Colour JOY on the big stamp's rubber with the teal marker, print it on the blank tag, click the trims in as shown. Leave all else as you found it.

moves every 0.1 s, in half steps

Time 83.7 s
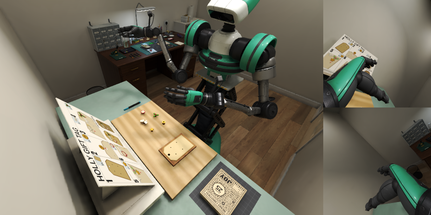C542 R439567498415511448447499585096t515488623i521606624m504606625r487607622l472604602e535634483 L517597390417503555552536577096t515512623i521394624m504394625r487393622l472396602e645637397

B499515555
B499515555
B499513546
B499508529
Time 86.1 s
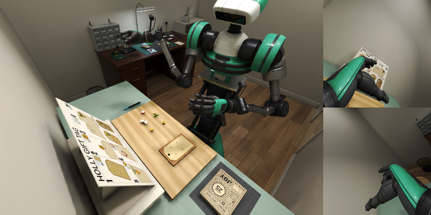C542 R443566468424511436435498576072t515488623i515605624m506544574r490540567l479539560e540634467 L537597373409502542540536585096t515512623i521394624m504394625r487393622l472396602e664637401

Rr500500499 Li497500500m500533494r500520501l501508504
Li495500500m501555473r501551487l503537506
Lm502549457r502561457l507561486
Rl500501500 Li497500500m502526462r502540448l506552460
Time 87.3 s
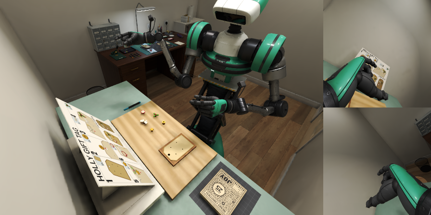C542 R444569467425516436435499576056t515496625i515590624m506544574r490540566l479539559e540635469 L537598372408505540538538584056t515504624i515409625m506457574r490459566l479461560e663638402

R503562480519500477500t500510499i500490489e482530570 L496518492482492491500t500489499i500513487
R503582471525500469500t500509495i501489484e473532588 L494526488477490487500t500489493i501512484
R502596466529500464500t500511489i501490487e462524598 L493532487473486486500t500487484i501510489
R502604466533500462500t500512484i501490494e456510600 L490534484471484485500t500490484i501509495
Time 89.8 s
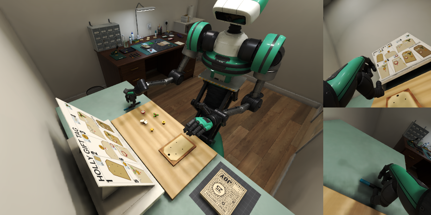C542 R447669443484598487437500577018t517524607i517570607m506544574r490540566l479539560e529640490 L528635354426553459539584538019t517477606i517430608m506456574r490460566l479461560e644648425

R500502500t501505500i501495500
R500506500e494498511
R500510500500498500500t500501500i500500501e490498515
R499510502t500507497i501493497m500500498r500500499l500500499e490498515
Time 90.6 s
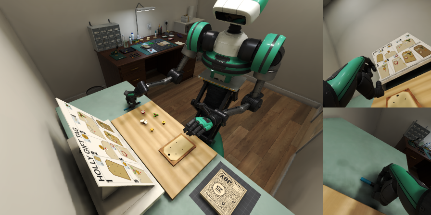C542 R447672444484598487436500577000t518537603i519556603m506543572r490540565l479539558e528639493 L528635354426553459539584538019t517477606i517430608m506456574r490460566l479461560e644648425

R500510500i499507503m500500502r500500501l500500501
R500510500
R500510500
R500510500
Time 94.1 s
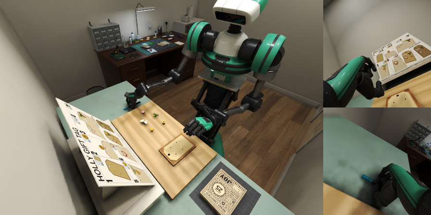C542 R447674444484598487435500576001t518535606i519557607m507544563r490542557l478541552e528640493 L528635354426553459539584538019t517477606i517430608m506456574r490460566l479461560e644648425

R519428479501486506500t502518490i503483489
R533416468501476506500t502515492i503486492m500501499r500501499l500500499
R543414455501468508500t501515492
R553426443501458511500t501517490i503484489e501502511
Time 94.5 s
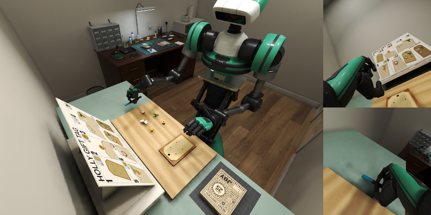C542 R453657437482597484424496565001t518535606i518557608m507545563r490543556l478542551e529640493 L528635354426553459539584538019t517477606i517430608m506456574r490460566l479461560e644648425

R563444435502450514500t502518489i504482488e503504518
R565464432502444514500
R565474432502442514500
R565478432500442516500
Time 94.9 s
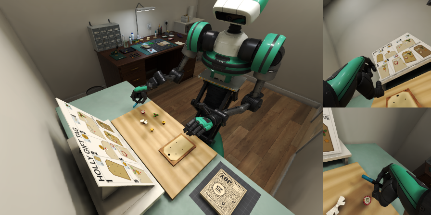C542 R467648422480595478406487530001t518535606i519557608m507546562r490543556l478542551e530641497 L528635354426553459539584538019t517477606i517430608m506456574r490460566l479461560e644648425

R563478430499444514500
R563480430499444514500e492498517
R563480430500442516500
R564478430500442516500
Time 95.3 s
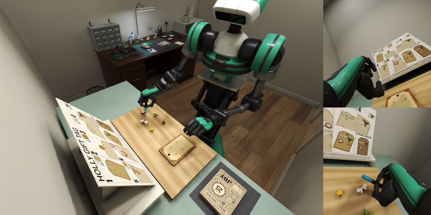C542 R480643406480593470404476489001t518535606i519557608m507546562r490543556l478542551e529641500 L528635354426553459539584538019t517477606i517430608m506456574r490460566l479461560e644648425

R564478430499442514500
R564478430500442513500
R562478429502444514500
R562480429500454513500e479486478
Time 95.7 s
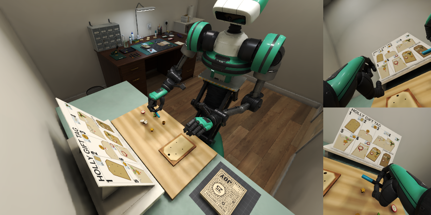C542 R494639391485592463420467451001t518535606i519557608m507546562r490543556l478542551e525639499 L528635354426553459539584538019t517477606i517430608m506456574r490460566l479461560e644648425

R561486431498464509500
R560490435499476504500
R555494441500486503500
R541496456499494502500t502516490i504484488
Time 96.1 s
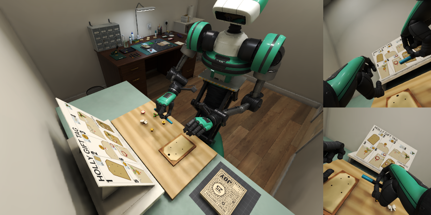C542 R507637377488591461432463436001t518535606i519556608m507546562r490543556l478542551e525637490 L528635354426553459539584538019t517477606i517430608m506456574r490460566l479461560e644648425

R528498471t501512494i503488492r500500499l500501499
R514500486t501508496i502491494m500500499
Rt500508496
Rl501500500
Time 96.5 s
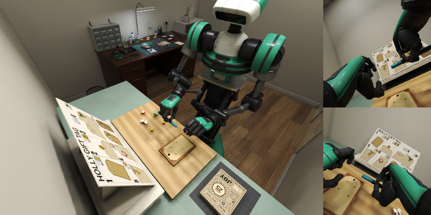C542 R511637373488591460433462436001t518535606i518556608m507546562r490543555l478542550e527637486 L528635354426553459539584538019t517477606i517430608m506456574r490460566l479461560e644648425

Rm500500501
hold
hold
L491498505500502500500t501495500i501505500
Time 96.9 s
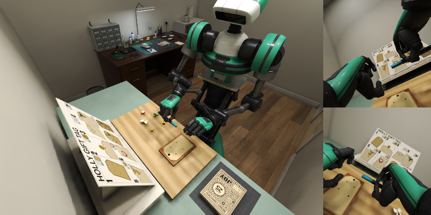C542 R511637373488591460433462436001t518535606i519556608m507546563r490543555l478542550e527637486 L528635354426553459539584538019t517477606i517430608m506456574r490460566l479461560e644648425

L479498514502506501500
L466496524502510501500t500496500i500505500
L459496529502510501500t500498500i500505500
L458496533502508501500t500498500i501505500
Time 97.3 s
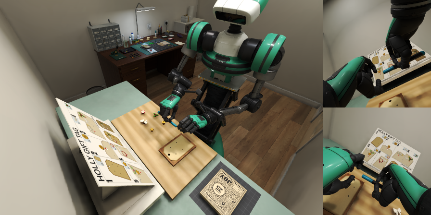C542 R511637373488591460433462436001t518535606i519556608m507546563r490543555l478542550e527637486 L520635360423553464541584536010t517472607i518437608m506456574r490460566l479461560e642647423

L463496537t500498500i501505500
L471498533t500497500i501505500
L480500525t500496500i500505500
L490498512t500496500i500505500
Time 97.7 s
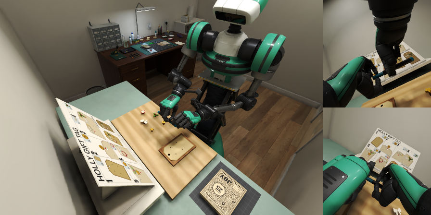C542 R511637373488591460433462436001t518535606i519556608m507546563r490543555l478542550e527637486 L515634366423553465541584536003t517468607i519443608m506456574r490460566l479461560e636647428

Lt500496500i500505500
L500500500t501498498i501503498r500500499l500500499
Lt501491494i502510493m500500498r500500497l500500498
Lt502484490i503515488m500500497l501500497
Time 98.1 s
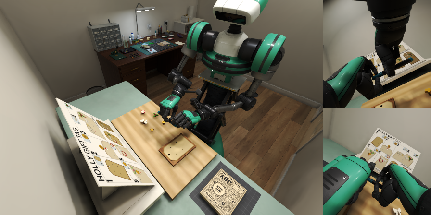C542 R511637373488591460433463436001t518535606i519556608m507546563r490543555l478542550e527637486 L515634366423553465541584536000t518466605i519445607m506457573r490460564l479461559e636647428

Lt502483490i504516489m500500497r500500497
Lt502482491i504518489m500500497r500500497l501499497
Li504518488m500500497r500500497
Lt502482490m500500497r500500497l500500498
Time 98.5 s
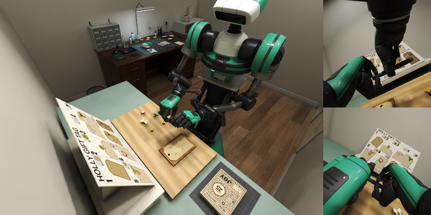C542 R511637373488591460433462436001t518535606i519556608m507546563r490543555l478542550e527637486 L515634366423553465541584536000t518465606i519445608m506456569r491460561l479460555e636647428

Lm500500497r500500497l500500498
hold
Lm500500497r500499498l500499498
hold
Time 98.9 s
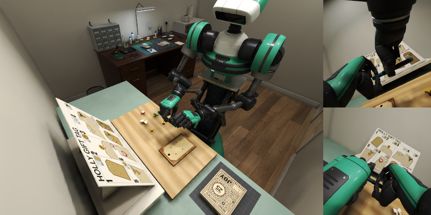C542 R511637373488591460433462436001t518535606i519556608m507546563r490543555l478542550e527637486 L515634366423553465541584536000t518465606i519445608m506456565r491460558l479460553e636647428

hold
Lm500499498r499499499l500499499
R497500503 L501500498
L503500497
R496498505 L504498495r500499499l500500499
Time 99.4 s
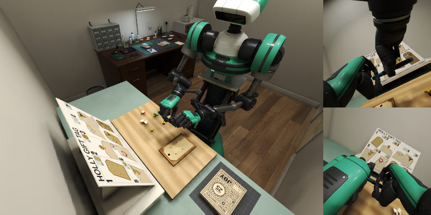C542 R511637373488591460433463436001t518535606i519556608m507546563r490543555l478542550e527637486 L515634366423553465541584536000t518465606i519445608m506455563r490459557l478458552e636647428

R495498506t501511494i502490493 L505498494500500500500
R494500508t501513493i503488492 L506500492
R495500506t500515491i503487491
R493498505t500516490i503485490 L505500494
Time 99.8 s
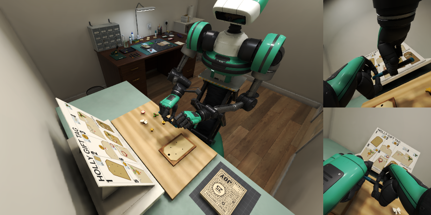C542 R510637374488591460433463436001t519535607i519556608m507546563r490543555l478542550e527637487 L515634365423553465541584536000t518465606i519445609m506455563r490458556l478459551e637647427

Rt501518489i504484489
Rt501519488i504483488
hold
Rt500519488
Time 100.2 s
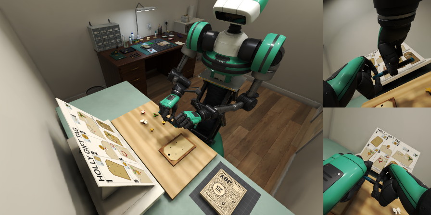C542 R510637374488591460433463436001t519535607i519556608m507546563r490543555l478542550e527637487 L515634365423553465541584536000t518465606i519445609m506455563r490458556l478459551e637647427

Lt501483490i504519485r500499499
R495498506 L505500494
R492498507 L506500492
R492498507 L506500492
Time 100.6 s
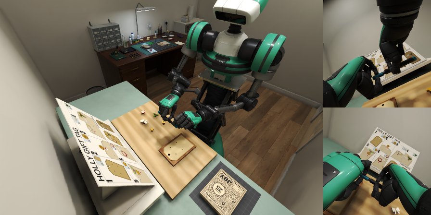C542 R509637375488591460433463436001t519535607i519556608m507546563r490543555l478542550e526637487 L516634364423553465541584536000t518465606i519445609m506455563r490457556l478459551e637647427

R496498505t500517489i503484490 L504500495
Rt499513492i502488493m500500499
Rt499509495i502492496
Ri500491495
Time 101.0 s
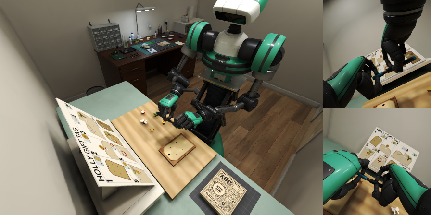C542 R509637375488591460433463436001t518535606i522557609m507546562r490543555l478542550e526637488 L516634364423553465541584536000t518465606i519445609m506455563r490457556l478459551e638647426

Rt500510494i498489492
Rt501509495i500490493
Rt502508495i502491494m500500501 L500498500
hold
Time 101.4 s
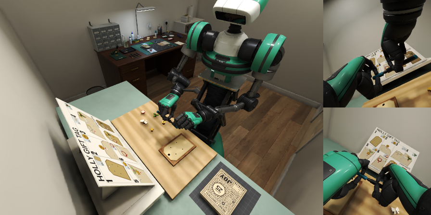C542 R509636375488591460433462436001t517535606i519556608m507546562r490543555l478542550e526637488 L516634364423553465541584536000t518465606i519445609m506455563r490457556l478459551e638647426

L500496500
hold
hold
hold
R494500508t501513493i501488492r500500501l500499501
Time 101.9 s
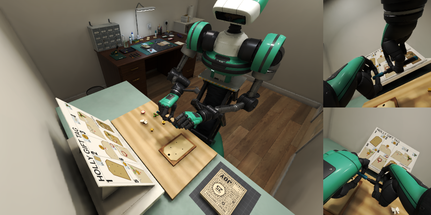C542 R509636375488591460433462436001t518535606i520556608m507546563r490543555l478542550e526637488 L516634364423553465541584536000t518465606i519445609m506455563r490457556l478459551e638647426

R486500517t502515492i502487491
R476500527t502516491i501485490
R470498535t502519489i501482488
R471498533t503516492i503485491
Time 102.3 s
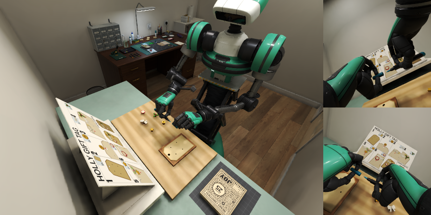C542 R504637380488591460433463436001t517535606i519556608m507546563r490543556l478541551e524637493 L516634364423553465541584536000t518465606i519445609m506455563r490457556l478459551e638647426

R478498524e482496526
R490500512t502516491e486496514 Lt501483491i504519484
Re495498503
R500498500
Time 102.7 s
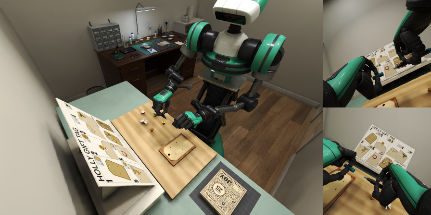C542 R502637384488591460433462436001t517535607i518556608m507546563r490543556l478541551e522637497 L516634364423553465541584536000t518465606i519445609m506455563r490457556l478459551e638648426

hold
L503500500t501485493i504518486
L509504495504500495500t501488495i504515488
L518508487510500488500t500490496i503513490
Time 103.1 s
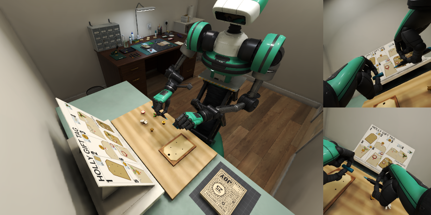C542 R501636384488591460433462436001t517535607i518556608m507546563r490543556l478541551e522637497 L518635363424556466543582538000t518466606i519445608m506455563r490457555l478459551e638648425

L532512477518500478500t500492497i503512491
L545516469524500470500t500493497i502511492e541488433
L557524464530500463500t500494498i502510493e548478415
L563526456534500458500i501509493e538472415
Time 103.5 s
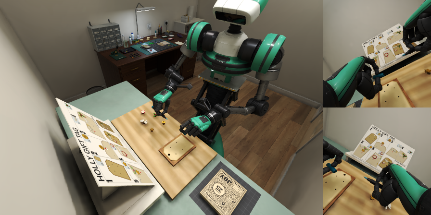C542 R502636384488591460433462436001t517535607i518556608m507546563r490543556l478541551e522637497 L528640357440577479560561551001t517466607i523446608m506455563r490457555l478459551e646645413

L565528454535500456500i498508494e524470422
L563530453536500455500t501494497
L563532453536500455500
L562532455535500456500i502508495
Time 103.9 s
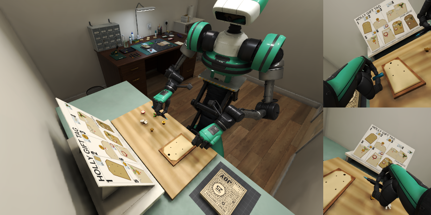C542 R501636384488591460433463436001t517535607i518556608m507546563r490543556l478541551e522637497 L543648348468595502575524562001t518466607i519446608m506455563r490457555l478459551e649638397

L556544463530500463500t500495498
L544556471524500470500
L527562483514500483500
L512560492506500492500i500507495
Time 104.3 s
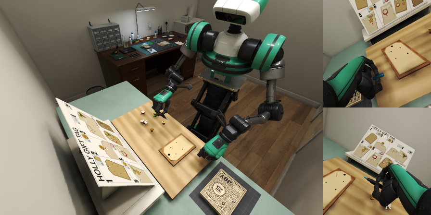C542 R502636384488591460433463436001t517535607i518556609m507546563r490543556l478541551e522637497 L551660343486598516577501564001t518467607i520446608m506455563r490457555l478459551e649634391

L504550498
L500536500
L499518502
L500506500
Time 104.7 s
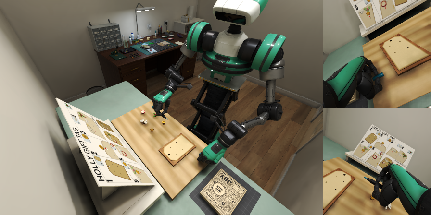C542 R502636384488591460433463436001t517535607i518556609m507546563r490543556l478541551e522637497 L552666343487598516577500564001t518467607i519445608m506455563r490457555l478459551e649636392

hold
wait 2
L500502500
L500506500
L500508500
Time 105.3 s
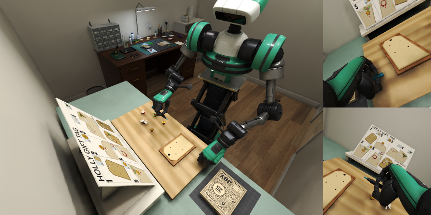C542 R502636384488591460433463436001t517535607i518556609m507546563r490543556l478541551e522637497 L552667343487598516577500564001t518467607i519445608m506455563r490457555l478459551e649636393

L500508500
L500508500
L500500500
hold
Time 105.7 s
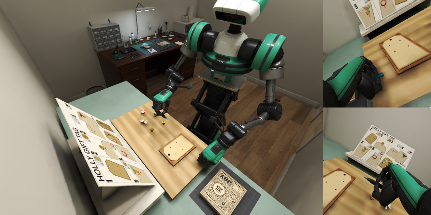C542 R502636384488591460433462436001t517535607i518556609m507546563r490543556l478541551e522637497 L552668343486598516577500564001t518467607i519445608m506455563r490457555l478459551e649636393

L500500500
hold
hold
hold
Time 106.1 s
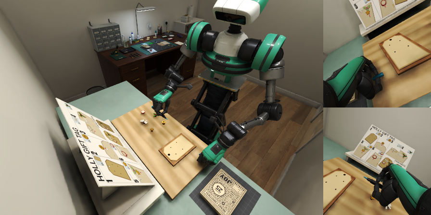C542 R502636384488591460433462436001t517535607i518556609m507546563r490543556l478541551e522637497 L552668343486598516577500564001t518467607i519445608m506455563r490457555l478459551e649636393

Lt500496498i501505497
Lt500499499i500502499
Lt500501500i500499500
Lt500502500i500499500
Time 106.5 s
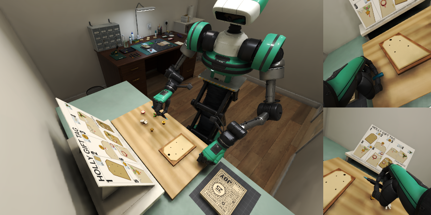C542 R502636384488591460433462436001t517535607i518556609m507546563r490543556l478541551e522637497 L552668343486598516577500564002t518467607i519445608m506455563r490457555l478459551e649636393

Lt500503500i500498500
Lt500503500i500498500
Lt500505500i499493500m500500502r500501501l500501501
Lt499507500i498489500m500501506r500501502
